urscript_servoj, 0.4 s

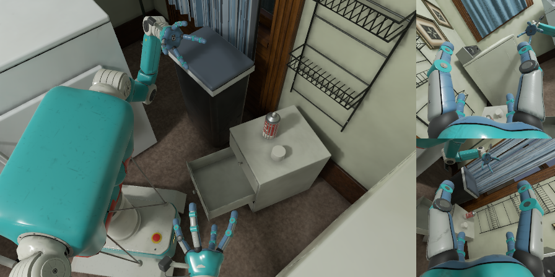R joints 50 40 -1 114 121 -71 36, 436 -118 703, -13 99 -7, 94 14 29, 126, tips 0 -73 123, 72 0 123, 0 72 123, -72 0 123. L joints 11 33 77 131 -52 79 -100, 303 425 745, 68 -70 19, -73 -65 21, 126, tips 0 73 123, 73 0 123, 0 -73 123, -73 0 123. Torso joints 141. Camera 500 -303 1369, -11 52 -85, 99 13 -5
servoj([0.8700, 0.7025, -0.0149, 1.9974, 2.1048, -1.2422, 0.6279]) # right
rq_move(0) # right
set_thumb([0.000, -0.073, 0.123]) # right
set_index([0.072, 0.000, 0.123]) # right
set_middle([0.000, 0.072, 0.123]) # right
set_ring([-0.072, 0.000, 0.123]) # right
servoj([0.1839, 0.5802, 1.3421, 2.2873, -0.9143, 1.3797, -1.7386]) # left
rq_move(0) # left
set_thumb([0.000, 0.073, 0.123]) # left
set_index([0.073, 0.000, 0.123]) # left
set_middle([0.000, -0.073, 0.123]) # left
set_ring([-0.073, 0.000, 0.123]) # left
set_torso([0.141])

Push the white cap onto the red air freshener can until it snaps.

servoj([0.8712, 0.7025, -0.0146, 1.9972, 2.1053, -1.2423, 0.6288]) # right
servoj([0.2928, 0.6439, 1.0379, 2.2037, -0.8275, 1.0380, -1.3983]) # left
